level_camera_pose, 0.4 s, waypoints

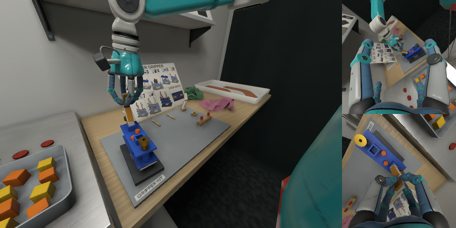R -128 120 309, -18 98 0, -56 -10 82, 7, tips 0 -9 122, 13 0 123, 0 11 122, -12 0 123. L -298 -80 101, 66 46 60, 67 0 -74, 126, tips 0 73 123, 73 0 123, 0 -73 123, -73 0 123. Base. Head -42 28. Camera 1185, 0 47 88, 100 0 0
R468530327482598500444490582007t500500500i500500500m500500500r500500500 L425480275566546560567500426126t500500500i500500500m500500500r500500500 B500500500 E500500

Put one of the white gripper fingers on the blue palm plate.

R468531327482598500444490582000t500505497i491500496m500491496r509500496
